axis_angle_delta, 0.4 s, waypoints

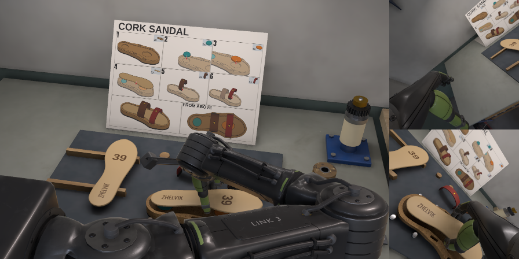R 470 -275 66, -1 -14 -99, 100 3 -1, 53, tips 15 12 124, 24 79 126, 6 81 126, -10 42 58, -21 41 53. L 409 341 268, 0 0 -100, -100 0 0, 96, tips 15 12 123, 21 -106 124, 4 -106 125, -13 -107 122, -28 -104 102. Base. Camera -274 -358 790, 80 12 -59, 16 -99 1

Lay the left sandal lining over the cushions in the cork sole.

right position: 0.1 0.0 -1.2; rotation: 0.43 -0.73 0.53 0.8; gripper: 3.8; thumb: 0.1 0.6 0.0; index: 0.0 -0.3 0.0; middle: 0.0 -0.4 -0.1; ring: 0.0 0.0 0.0; little: 0.1 0.0 0.1
left position: 0.0 0.0 0.0; rotation: -0.97 0.23 -0.01 0.1
base: 0.0 0.0 0.0
